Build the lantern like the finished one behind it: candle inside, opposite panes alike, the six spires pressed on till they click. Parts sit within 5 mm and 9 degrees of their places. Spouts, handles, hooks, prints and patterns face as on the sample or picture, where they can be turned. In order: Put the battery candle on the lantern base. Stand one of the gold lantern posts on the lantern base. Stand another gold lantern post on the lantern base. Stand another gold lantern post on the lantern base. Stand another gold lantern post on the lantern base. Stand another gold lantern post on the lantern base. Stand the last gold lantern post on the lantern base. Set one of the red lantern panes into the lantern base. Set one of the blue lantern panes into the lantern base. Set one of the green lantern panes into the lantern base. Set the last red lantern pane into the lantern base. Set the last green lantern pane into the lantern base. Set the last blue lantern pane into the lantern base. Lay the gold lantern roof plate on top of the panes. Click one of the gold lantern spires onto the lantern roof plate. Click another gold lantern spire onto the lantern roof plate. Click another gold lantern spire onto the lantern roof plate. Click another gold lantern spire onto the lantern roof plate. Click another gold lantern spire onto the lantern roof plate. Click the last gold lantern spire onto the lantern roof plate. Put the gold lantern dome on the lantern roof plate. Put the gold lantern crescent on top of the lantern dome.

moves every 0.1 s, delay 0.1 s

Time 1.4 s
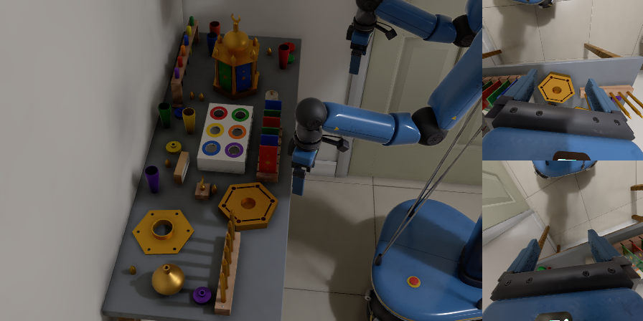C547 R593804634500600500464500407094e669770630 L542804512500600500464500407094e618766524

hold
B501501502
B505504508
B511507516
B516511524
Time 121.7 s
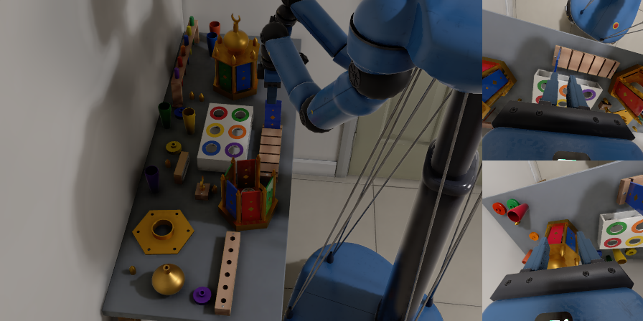C547 R529801648482597517485514402054e594772586 L525812601500600499493499400021e550756524

L503520506
L501526501
L500528500
L500527501
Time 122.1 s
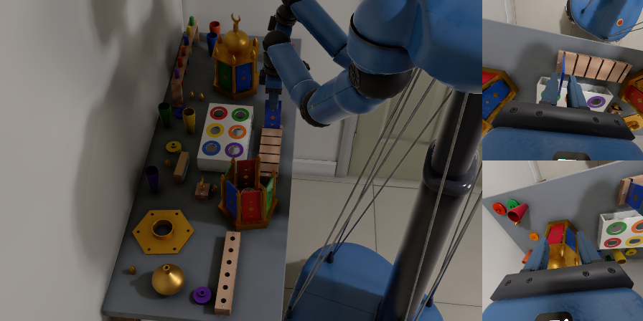C547 R529801648482597517485514402054e594772586 L526823603500600500488500401021e550754528

L500520500
L500512499
L500505500
hold
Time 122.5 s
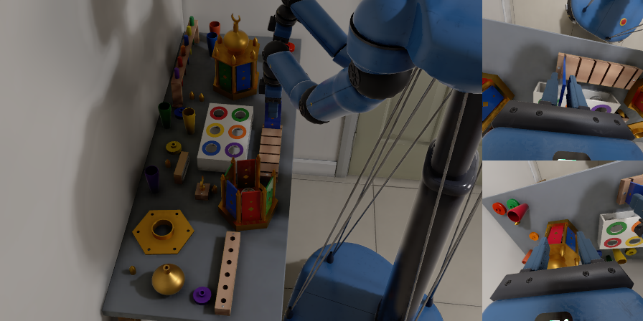C547 R529801648482597517485514402054e594772586 L526830603500600500488500401021e549753529

hold
L500499499500500500479
hold
L500500500
hold
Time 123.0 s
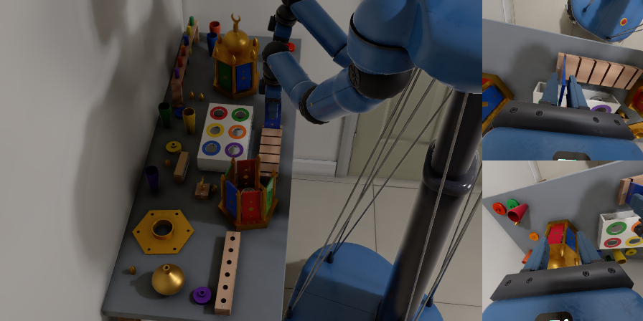C547 R529801648482597517485514402054e594772586 L526830603500600500488500401016e549753529

hold
hold
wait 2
L500494500
L500487500
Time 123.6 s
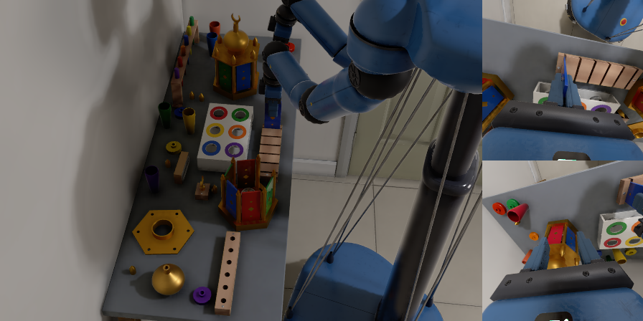C547 R529801648482597517485514402054e594772586 L526829603500600500488500401008e549753529

L500482500
L500481497500501500500
L500484491500504500500
L499488482500507500500
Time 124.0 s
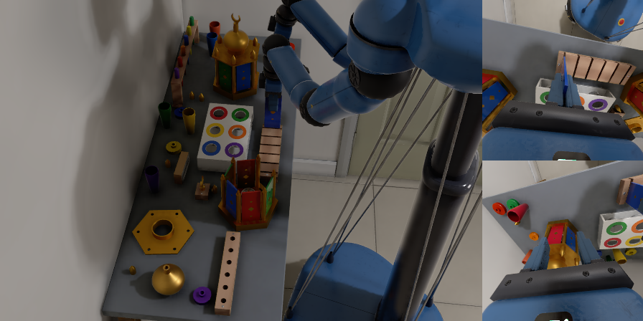C547 R529801648482597517485514402054e594772586 L526822602500600500487500401008e550755526

L499491469500510500500
L498494458500514500500
L497496451500517500500
L498497448499518500500
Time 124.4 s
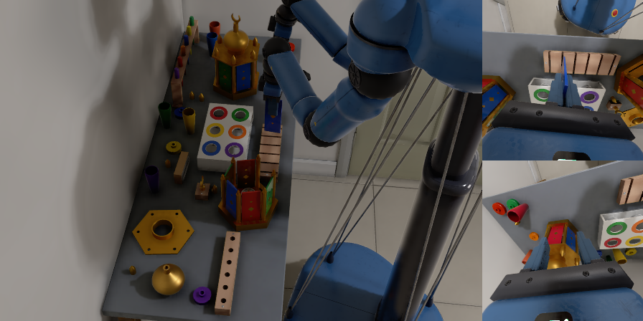C547 R529802648482597517485514402054e594772586 L526818590500600501472501404008e552762515

L498498448499519500500
L497498448499519500500
L497498448499518500500
L498499449500518500500
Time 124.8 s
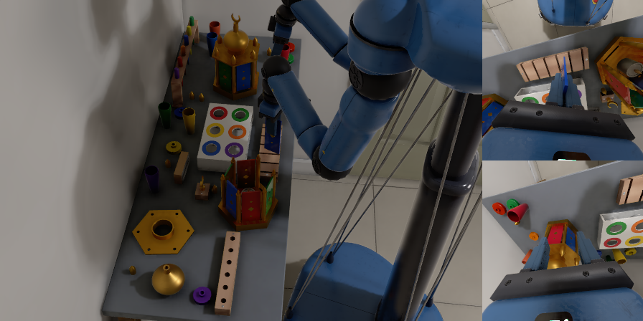C547 R529801648482597517485514402054e594772586 L524817567500600501447500416008e557770495

L498499451500518500500
L498498455499516500500
L498499464499513500500
L498500473499510501500
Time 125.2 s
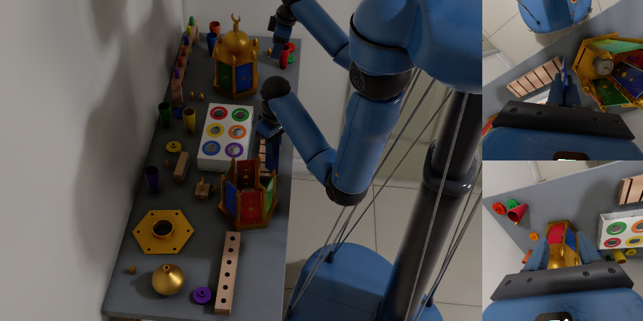C547 R529801648482597517485514402054e594772586 L523816544501600501425501434008e565773476

L494503481
L491508487500502500500
L490512491
L492514493
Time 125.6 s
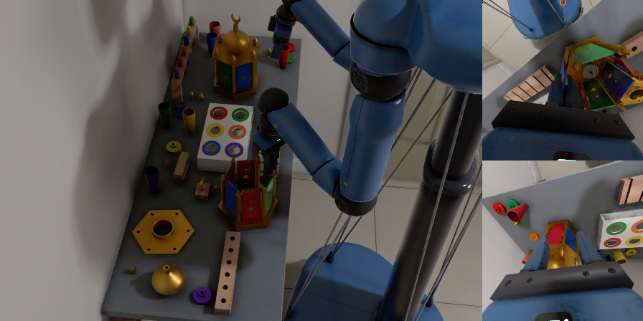C547 R529801648482597517485514402054e594772586 L520818536500600500420500440008e568773473

L495512496
L498509498
L500505499
hold
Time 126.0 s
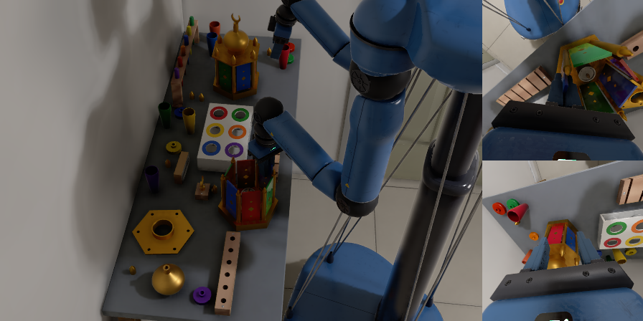C547 R529801648482597517485514402054e594772586 L518823535500600500420500440008e568773472

hold
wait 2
L500500500
L500501500
L501503499
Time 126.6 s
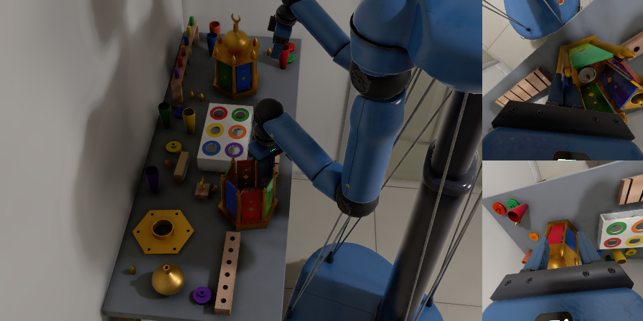C547 R529801648482597517485514402054e594772586 L518824535500600500420500440008e568773472

L501505499
L500505500
L500505500
L500505500
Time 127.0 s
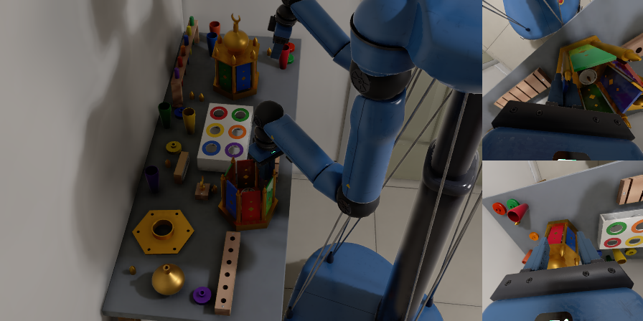C547 R529801648482597517485514402054e594772586 L519826534500600500420500440008e568773472

L500505500
L500505500
L500506500
L500506500
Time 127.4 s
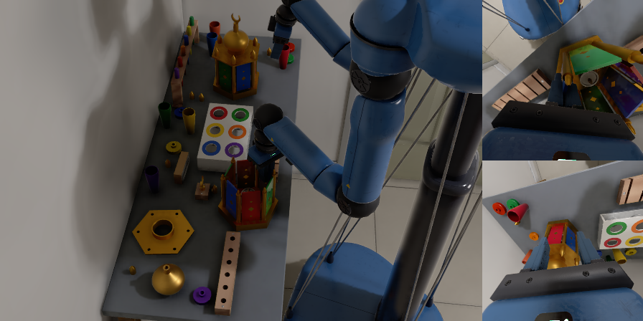C547 R529801648482597517485514402054e594772586 L519828534500600500420500440008e568773472

L500503500
L501501500
hold
hold
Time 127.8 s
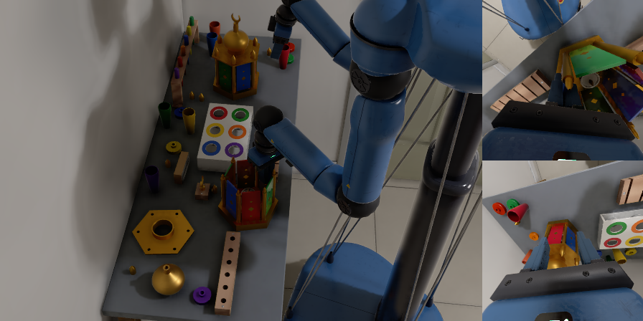C547 R529801648482597517485514402054e594772586 L519829535500600500420500440008e568773472

hold
L500500500500500500513
hold
hold
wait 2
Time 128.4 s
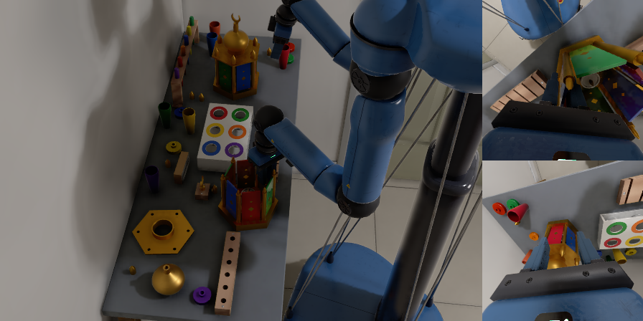C547 R529801648482597517485514402054e594772586 L519830535500600500420500440021e568773472

hold
hold
hold
L500494500
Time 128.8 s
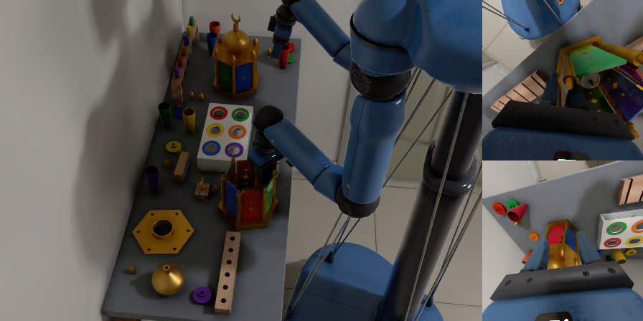C547 R529801648482597517485514402054e594772586 L519830535500600500420500440021e568773472

L500486500
L500476500
L500469499
L499471499
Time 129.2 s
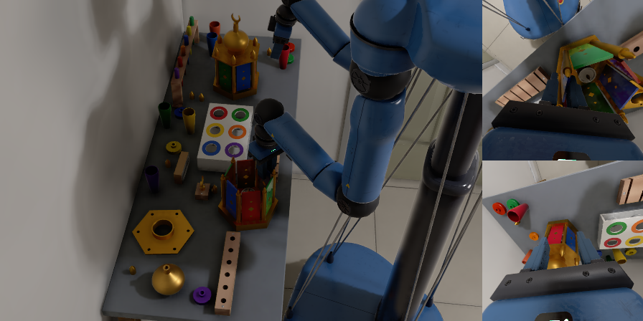C547 R529801648482597517485514402054e594772586 L519822535500600500420500440021e568773472

L496476498
L488482494
L478486490501500499540
L466489485502500500540
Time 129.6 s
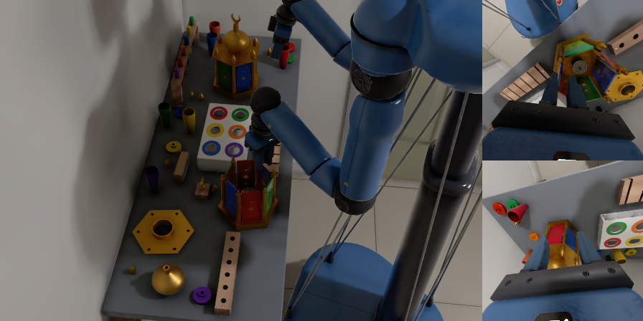C547 R529801648482597517485514402054e594772586 L513811532500600501420501440021e566773475

L457491481501500500540
L453492479501500500540
L453493478502500501540
L453497478502500501540
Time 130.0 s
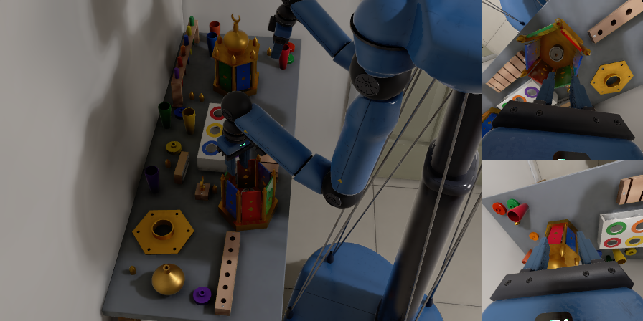C547 R529801648482597517485514402054e594772586 L496808524500600504420503440039e560773479

L452501479501500501532
L453509480501500501500
L455519482501500502500
L458527484
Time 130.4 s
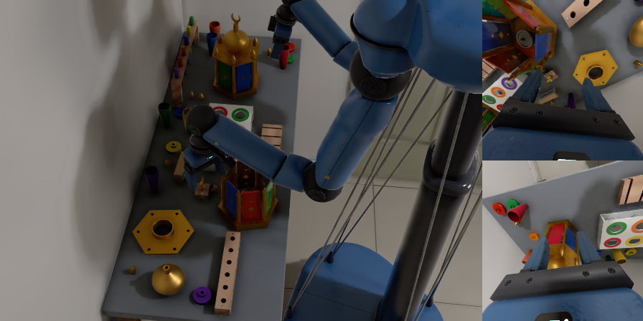C547 R529801648482597517485514402054e594772586 L473812514499600507420504440078e546770482

L460532486500500503500
L462535487501500503500
L465537488501500503500
L467537489
